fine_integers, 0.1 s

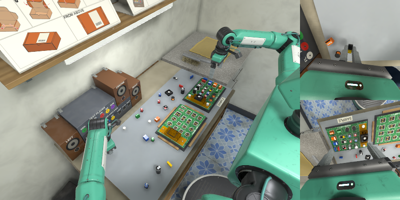R 425 -380 237, 0 0 -100, 0 100 0, 110. L 642 291 66, 0 0 -100, -98 21 0, 14. Base. Camera 199 467 867, 45 -52 -73, -78 -62 -4
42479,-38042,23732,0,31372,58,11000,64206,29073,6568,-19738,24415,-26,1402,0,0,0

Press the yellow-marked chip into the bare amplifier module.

42425,-38088,23734,-1,31365,73,11000,61490,23955,9396,-20084,24146,-6,0,-3,-1,1
